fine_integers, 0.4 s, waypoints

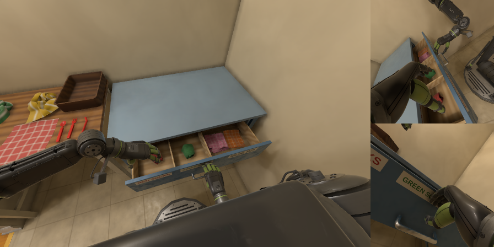R 274 -177 738, 71 1 -71, 71 -2 71, 35, tips 15 21 124, 21 72 125, 5 71 126, -12 73 122, -28 75 109. L 328 92 904, -1 1 -100, -3 100 1, 96, tips 15 11 123, 21 -104 125, 4 -104 125, -13 -105 122, -28 -103 103. Base. Head -15 52. Camera 92 -19 1430, 59 -16 -79, -26 -97 0
27382,-17720,73825,17804,17477,7460,3543,1524,2146,12438,2078,7240,12531,451,7139,12566,-1242,7258,12160,-2761,7463,10919,32822,9213,90422,399,-31351,-103,9600,1517,1072,12345,2074,-10364,12492,375,-10426,12539,-1267,-10474,12153,-2799,-10316,10294,0,0,0,-2632,9090

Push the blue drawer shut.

31779,-17660,73852,17815,17493,7447,3851,1531,2123,12462,2095,7265,12544,423,7773,12695,-1237,7262,12123,-2766,7477,10919,32842,9211,90405,400,-31349,-109,9600,1518,1091,12380,2148,-10336,12445,354,-10395,12494,-1270,-10479,12117,-2801,-10269,10276,3,-2,-1,-2646,9090
